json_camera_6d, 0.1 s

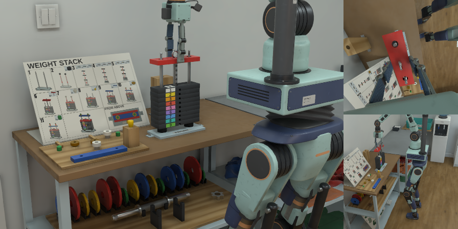R 12 -209 1587, -2 96 27, 55 23 -80, 54. Base. Camera 502, 0 -96 -27
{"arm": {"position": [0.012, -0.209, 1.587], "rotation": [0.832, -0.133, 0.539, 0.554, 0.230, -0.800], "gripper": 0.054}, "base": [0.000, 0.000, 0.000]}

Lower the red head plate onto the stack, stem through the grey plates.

{"arm": {"position": [0.013, -0.165, 1.599], "rotation": [0.832, -0.132, 0.539, 0.555, 0.230, -0.799], "gripper": 0.045}, "base": [0.000, 0.000, 0.000]}
